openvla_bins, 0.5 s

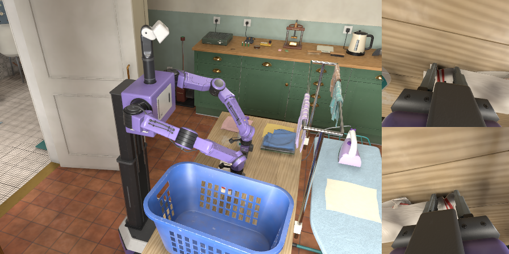R 242 344 1751, 1 85 53, -33 50 -80, 43. L 330 202 1977, 1 85 53, -33 50 -80, 43. Base. Camera 2032, -1 -85 -53

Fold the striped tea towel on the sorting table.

128 128 127 128 128 128 105 128 128 128 129 127 129 107 128 128 128
